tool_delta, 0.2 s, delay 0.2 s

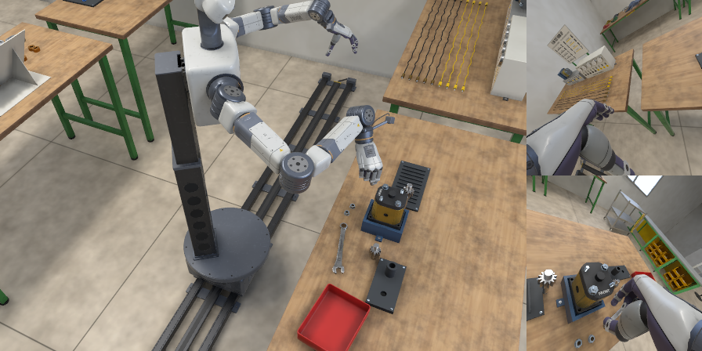R 330 1173 1083, 0 100 1, 27 1 -96, 12, tips 15 28 124, 15 66 125, 6 43 73, -10 41 64, -21 39 59. L 296 1074 1718, 0 100 0, -99 0 -17, 96, tips 15 12 123, 21 -106 124, 4 -106 125, -13 -107 122, -28 -104 102. Base. Camera 1372, -2 73 69, 100 3 0

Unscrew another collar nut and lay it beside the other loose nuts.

R544587491499500565499t500501500i501499500m500500501r500499502l500500500 L500500500 B500500500
